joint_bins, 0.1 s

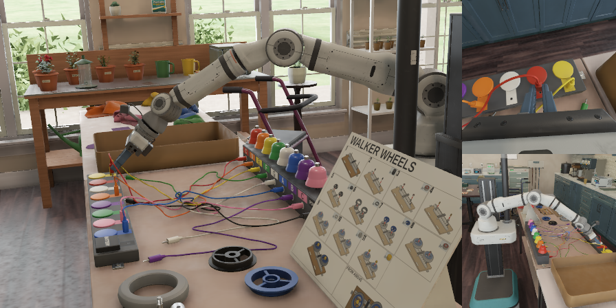R joints -69 66 55 35 19 -44, 327 828 873, 7 70 -71, 100 -10 0, 11. Torso joints 492. Base. Camera -1252 827 1302, 95 -20 -26, -22 -97 -4

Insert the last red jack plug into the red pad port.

128 128 128 129 127 127 0 128 128 128 128
